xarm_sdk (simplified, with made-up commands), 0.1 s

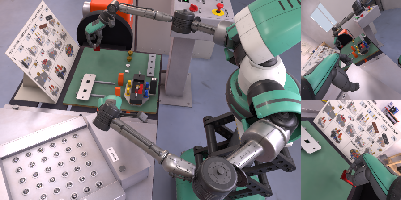R 727 -415 93, 0 0 -100, 98 20 0, 0, tips 15 35 124, 16 57 125, 7 44 66, -10 41 58, -21 39 53. L 561 116 178, 1 -21 -98, -4 98 -21, 67, tips 15 -6 125, 24 -88 126, 6 -88 125, -10 -40 66, -21 -39 59. Base. Camera 480 752 951, -4 -68 -73, -100 -2 7
right.set_servo_cartesian([727.3, -415.2, 93.1, -179.8, -0.3, 101.4])
right.set_gripper_position(3)
right.move_thumb(14.9, 35.0, 123.9)
right.move_index(16.0, 56.8, 124.9)
right.move_middle(6.7, 44.0, 65.8)
right.move_ring(-9.5, 40.7, 57.9)
right.move_little(-21.0, 39.1, 52.8)
left.set_servo_cartesian([560.6, 116.5, 178.3, -167.9, 0.2, -177.4])
left.set_gripper_position(595)
left.move_thumb(15.2, -5.7, 124.6)
left.move_index(23.9, -88.2, 125.6)
left.move_middle(5.9, -87.6, 125.3)
left.move_ring(-9.6, -40.3, 65.7)
left.move_little(-21.3, -38.8, 59.5)
base.move(0.0, 0.0, 0.0)

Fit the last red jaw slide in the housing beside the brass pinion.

right.set_servo_cartesian([712.3, -400.8, 115.6, -179.7, -0.3, 115.9])
right.set_gripper_position(0)
right.move_thumb(16.2, 47.9, 119.5)
right.move_index(18.0, 44.3, 119.5)
right.move_middle(6.7, 44.0, 62.8)
right.move_ring(-10.5, 41.7, 56.0)
right.move_little(-21.1, 40.1, 51.8)
left.set_servo_cartesian([560.4, 116.6, 178.3, -167.9, 0.2, -177.4])
left.set_gripper_position(599)
left.move_thumb(15.3, -5.8, 124.6)
left.move_index(23.8, -88.4, 125.6)
left.move_middle(5.9, -87.8, 125.3)
left.move_ring(-9.7, -40.4, 65.4)
left.move_little(-20.9, -38.7, 58.9)
base.move(0.1, -0.1, 0.0)
